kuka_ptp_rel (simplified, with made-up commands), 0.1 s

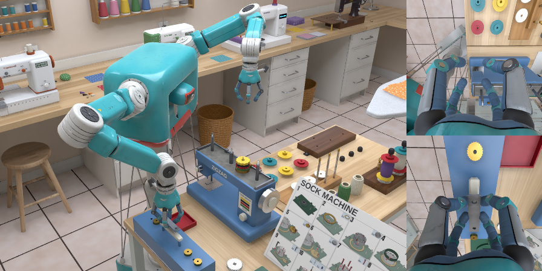R joints 34 106 -70 135 -106 52 -146, 239 -445 136, 1 0 -100, 98 21 1, 26, tips 0 -20 123, 20 0 123, 0 20 122, -20 0 122. L joints 111 50 -87 114 -67 79 94, 367 107 362, 1 0 -100, 98 19 1, 41, tips 0 27 123, 28 0 124, 0 -27 123, -28 0 123. Torso joints 501. Base. Camera 702 -1425 1058, -29 83 -49, 95 33 0

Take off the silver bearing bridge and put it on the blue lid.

R: PTP_REL {A1 -0.24, A2 -0.42, A3 -0.12, A4 -0.29, A5 -0.46, A6 -0.12, A7 0.18}
R: GRIP(11.4)
